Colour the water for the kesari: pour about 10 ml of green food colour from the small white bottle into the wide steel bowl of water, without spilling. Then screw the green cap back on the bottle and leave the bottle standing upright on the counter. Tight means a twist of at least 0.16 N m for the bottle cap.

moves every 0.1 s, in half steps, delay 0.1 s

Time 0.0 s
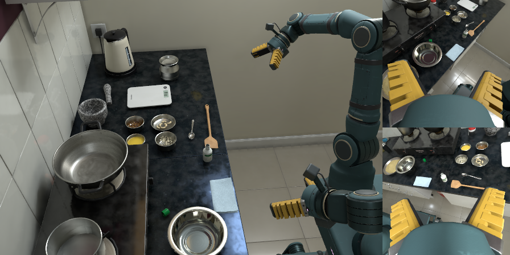C542 R562676537429558460459512590087e630622483 L552668373448557563578503562087e659627327

hold
R500502500
R498508500500502498500
R492522501499504494500
R488536501499506488500
R484550502500508484500
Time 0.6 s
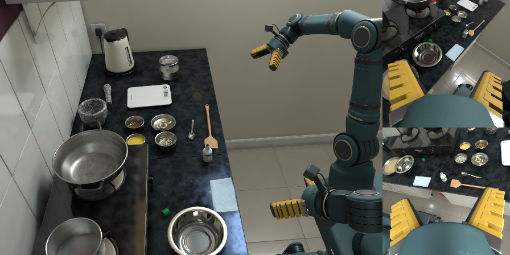C542 R561678537429559461460513591087e629622484 L552668373448557563578503562087e659627327

R482562502500512482500
R480576500500514478500
R478586498503514476500
R476592495505516474500
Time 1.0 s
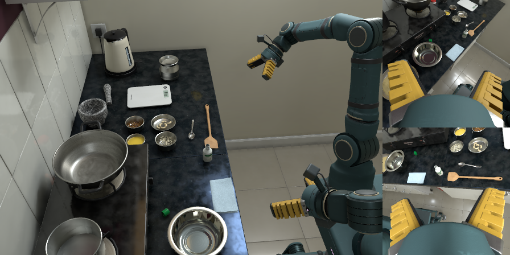C542 R557691537435568466469518594087e627624487 L552668373448557563578503562087e659627327

R477596492507516475500
R477602488511516475500
R477600486512516477500
R476598479514516479500e481516528
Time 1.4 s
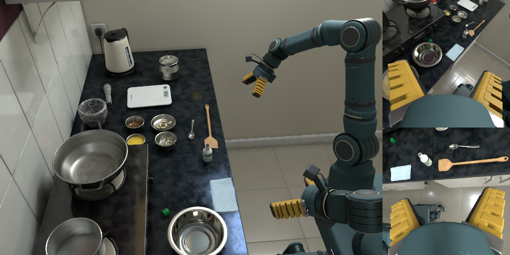C542 R552711536445580476483518597087e623626492 L552668373448557563578503562087e659627327

R474590477518514486500e485518529
R475584473519512490500e483520528
R470576465521510496500e479520528
R464562462520510504500e481520528
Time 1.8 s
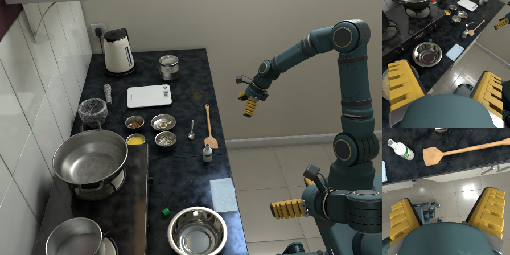C542 R547731531453588491495508600087e619630498 L552668373448557563578503562087e659627327

R462552456517508510500e483522528
R461542450514506516500e483524528
R459528447512506519500e483522526
R458518443510504523500e483522524
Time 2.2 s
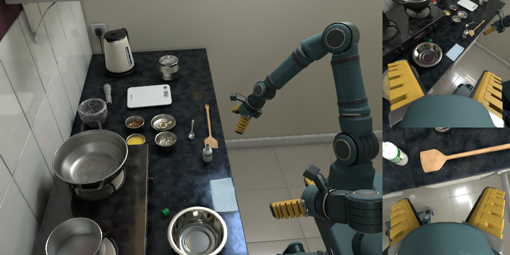C542 R539743522448585504500496600087e615635504 L552668373448557563578503562087e659627327

R456504439505502529500e486522523
R462496438503502530500
R466488438499502530500
R470484441497500530500
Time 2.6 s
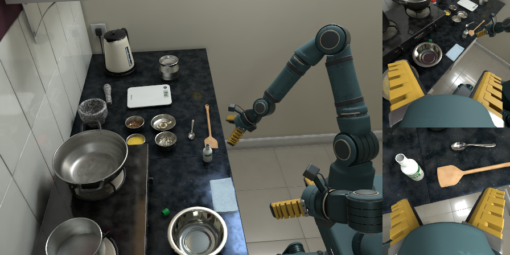C542 R530744509433574509504491600087e612639509 L552668373448557563578503562087e659627327

R475480447495500530500e490518517
R481480454493500525500
R484480458494498521500
R489484467494498517500
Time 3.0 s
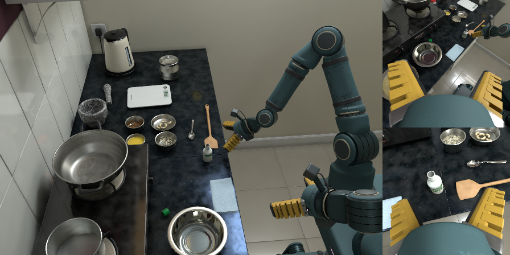C542 R525740498419559507506496600087e610643513 L552668373448557563578503562087e659626327

R494488477495500514500
R497492486497500508500
R499496494
hold
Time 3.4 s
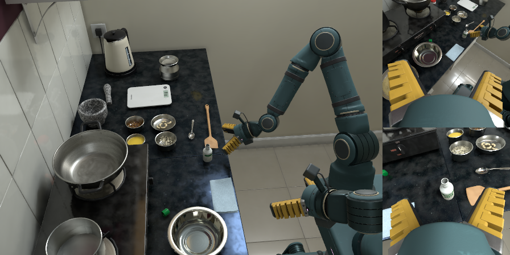C542 R524738492414551505506500600087e609645515 L552668373448557563578503562087e659627327

hold
R484514500500500500479
R468530501
R456542501
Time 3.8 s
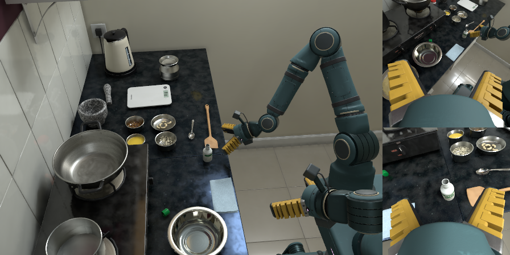C542 R522738492414550505506500600087e608646515 L552668373448557563578503562087e659626327

R451548503
R453544503
R458538502
R468530503
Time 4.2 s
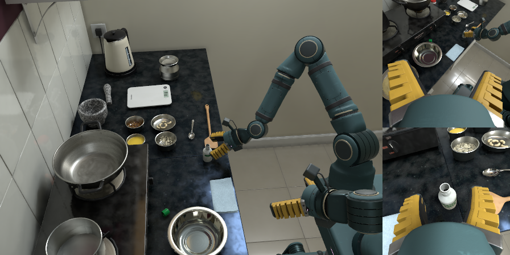C542 R513747492414551505506500600068e599658521 L552668373448557563578503562087e659627327

R476524501
R488512501
hold
hold
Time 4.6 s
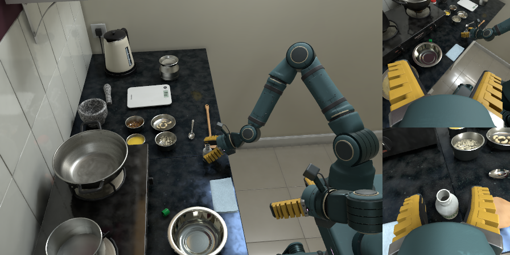C542 R507752493414551505506500600068e594664523 L552668373448557563578503562087e659627327

R500500500500500500462
hold
hold
hold
hold
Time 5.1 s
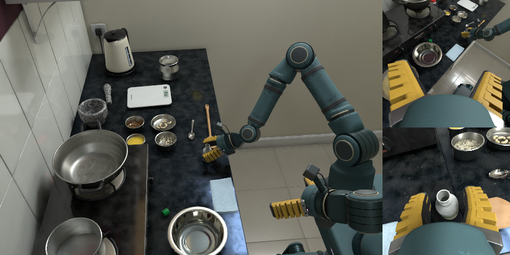C542 R507752493414551505506500600043e594664523 L552668373448557563578503562087e659627327

hold
R500500500500500500491
hold
hold
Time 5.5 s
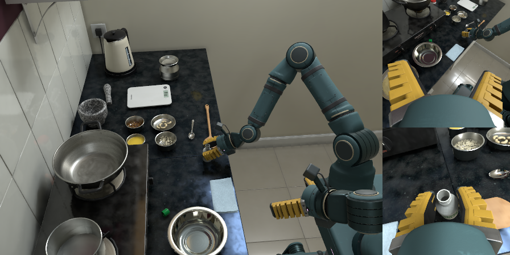C542 R507752493414551505506500600035e594664523 L552668373448557563578503562087e659626327

R499476490502496500495
R498450480504492498500
R497426472508488497500
R496416463509484495500
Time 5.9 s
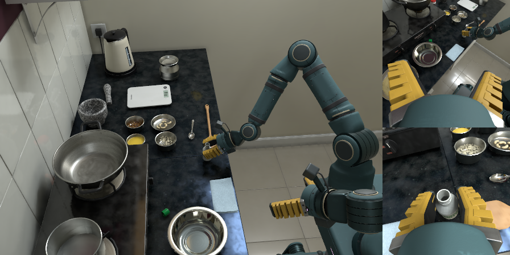C542 R507748491414551504503498600035e595659520 L552668373448558563578503562087e659627327

R495414455511482495500
R492418443513480493500
R490444423515476494500
R490474406515476494500
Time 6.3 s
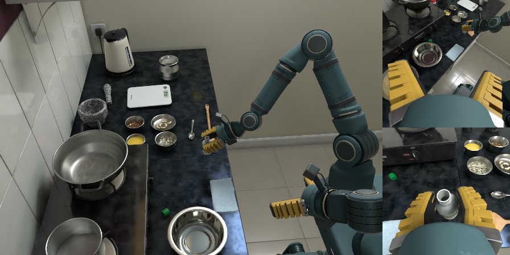C542 R506730482416554497490490599035e600643508 L552668373448557563578503562087e659626327

R488496400515476494500
R487502396515474492500
R487504396515474492500
R489502396515476492500
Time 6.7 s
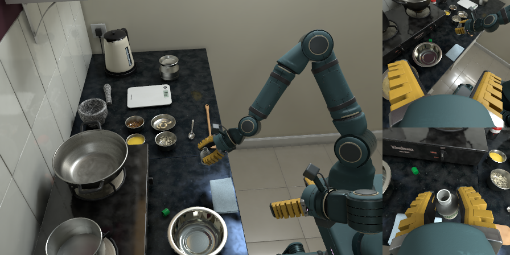C542 R504727461420559488472481594035e594639499 L552668373448558563578503562087e659627327

R489504398515476494500
R489504396517474494500
R489504398517474492500
R489502394515474492500
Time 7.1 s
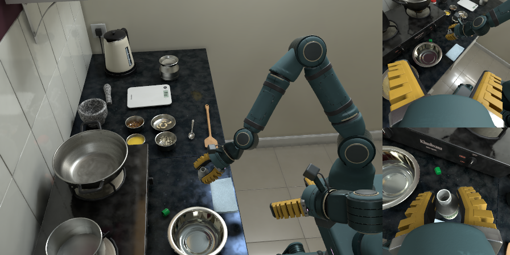C542 R501728439426565481454472585035e584639488 L552668373448557563578503562087e659627327

R489502394515476494500
R489504396517476494500
R490506408521478492500
R492506423527482493500
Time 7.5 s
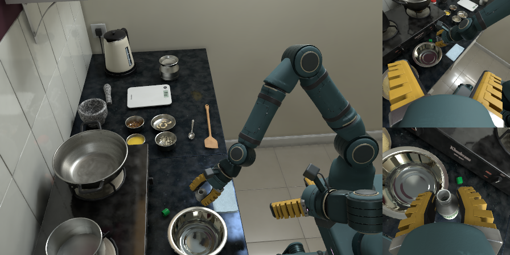C542 R499729417434571477439466571035e576638473 L552668373448557563578503562087e659627327

R495506451531490495500e494494419
R498508478534496498500
R501510492536498500500
R500510496536500498500
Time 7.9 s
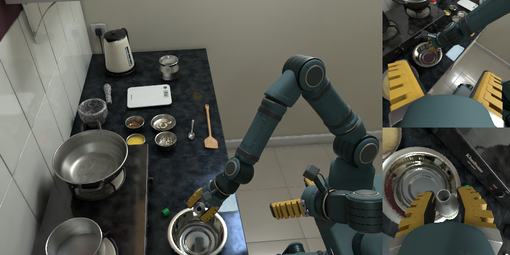C542 R497731406438578487431455557035e574637456 L552668373448557563578503562087e659627327

R501512494536500498500
R501512494536500500500
R500512496532500499500
R500510496526500499500
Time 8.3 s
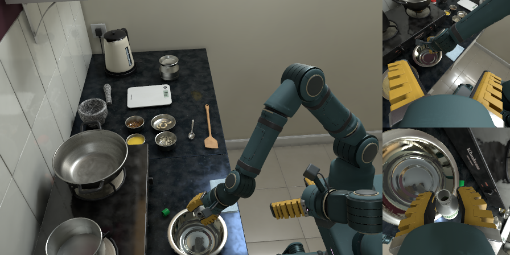C542 R497733405439579508430442543035e572639447 L552668373448557563578503562087e659627327

R500506498516500500500
hold
hold
hold
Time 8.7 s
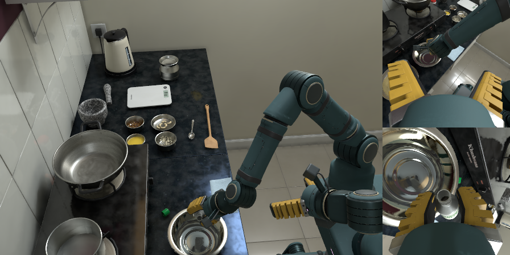C542 R497734404439577518430437535035e570641443 L552668373448557563578503562087e659627327

hold
hold
hold
hold
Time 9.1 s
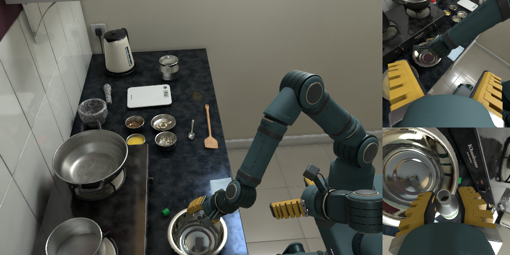C542 R497734404439578518430437535035e570641443 L552668373448557563578503562087e659627327

hold
hold
hold
hold
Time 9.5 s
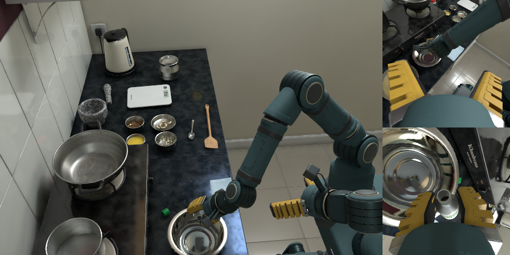C542 R497734404439578518430437535035e570641443 L552668373448557563578503562087e659627327

R498504500510500499500
R496508502520500500500
R494512499524500499500
R494510499524502501500
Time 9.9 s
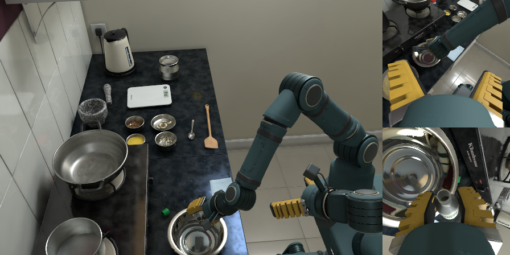C542 R497735405440576523430435531035e569642440 L552668373448557563578503562087e659627327

R496512502524502501500
R496510502522500500500
R496508500520500498500
R498508498518500500500
